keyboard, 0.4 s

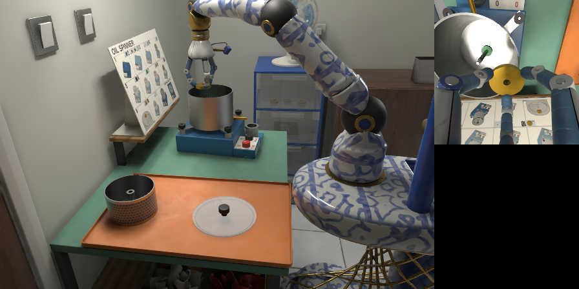R -62 333 1169, 0 100 0, -68 0 -74, 46, tips 0 -30 146, 28 16 146, -27 16 146. Base. Camera 594, -2 44 90, 100 4 0

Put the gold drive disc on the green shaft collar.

> d16 f9 w51 x15
